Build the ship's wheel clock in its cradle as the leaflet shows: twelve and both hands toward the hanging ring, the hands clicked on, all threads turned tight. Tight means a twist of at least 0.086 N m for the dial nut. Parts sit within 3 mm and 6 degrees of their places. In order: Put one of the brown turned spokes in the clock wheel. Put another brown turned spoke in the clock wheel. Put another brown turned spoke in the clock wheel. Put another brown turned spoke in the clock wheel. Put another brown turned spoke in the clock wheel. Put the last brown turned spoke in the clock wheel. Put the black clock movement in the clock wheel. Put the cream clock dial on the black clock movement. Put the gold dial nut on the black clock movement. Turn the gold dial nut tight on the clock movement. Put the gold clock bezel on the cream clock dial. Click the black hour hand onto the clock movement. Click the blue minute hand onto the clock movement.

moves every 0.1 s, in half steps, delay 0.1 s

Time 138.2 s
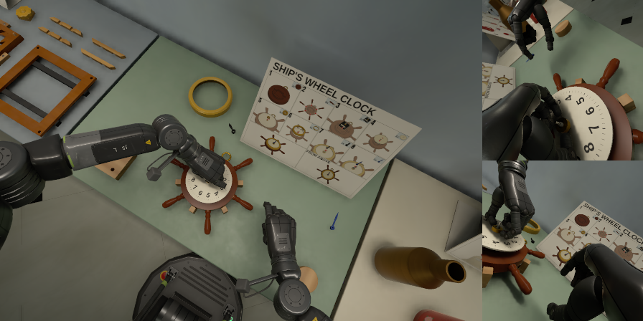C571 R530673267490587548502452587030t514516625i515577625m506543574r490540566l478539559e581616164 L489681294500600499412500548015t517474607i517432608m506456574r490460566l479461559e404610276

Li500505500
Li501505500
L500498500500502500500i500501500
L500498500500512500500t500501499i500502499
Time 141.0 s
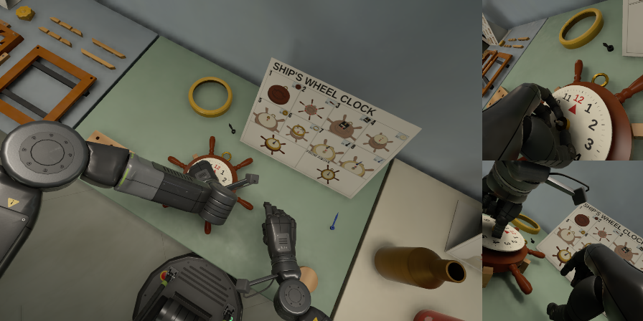C571 R530673266490587548502452587030t514516625i515577625m506543574r490540566l478539559e581616164 L488682293500600500549500413013t518472607i518434608m506455563r490458556l478458551e436590278

L498498500500452500500m500501505r500500504
L500498500500412498500i499498500m500500506r500501503l500502505
L500498498500392500500m500500506r500501506l500501504
L501498496498390500500m500500505l501502504
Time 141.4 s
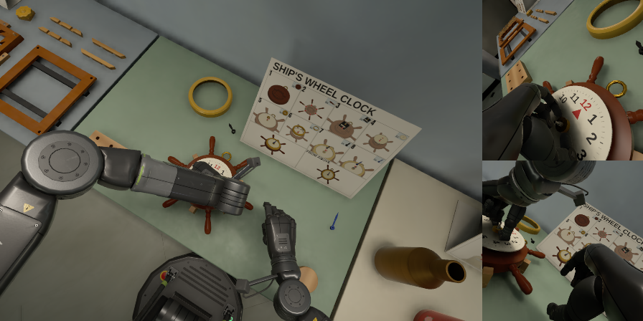C571 R530673266490587548502452587030t514516625i515577625m506543574r490540566l478539559e581616164 L488681294500600500586500450016t517475606i517431608m506455569r490460561l478460555e442596275

L500498498498388500500m500501504r500500504l501501503
L498498500500388500500m500501503r500500502
L498498500500390500500r500500502l500500502
L498498500500392500500
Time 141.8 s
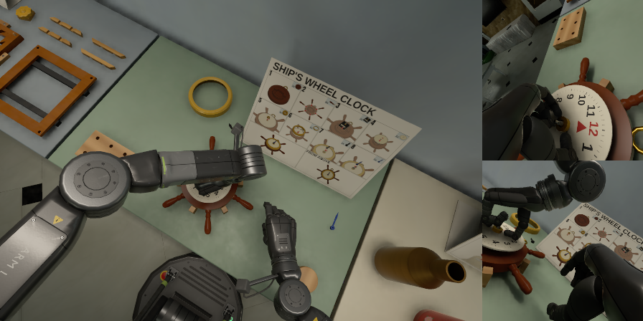C571 R530673266490587548502452587030t514516625i515577625m506543574r490540566l478539559e581616164 L489681293500600500596500529016t517475606i517431608m506457574r490460565l479461558e450604269

L500498502500390500500l500500501
L500500502500388500500
L498500501500390500500
L495498503500390500500
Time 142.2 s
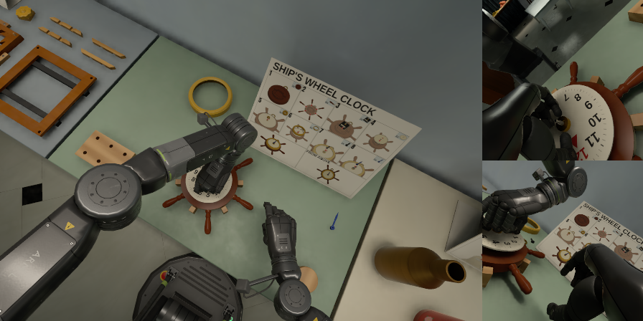C571 R530673266490587548502451587030t514516625i515577625m506543574r490540566l478539559e581616164 L490682294500600500535500594016t517475606i517431608m506457574r490460566l479461559e451608267

L495498503500390498500
L495498503500388498500
L493496502500388498500
L496496501500390498500
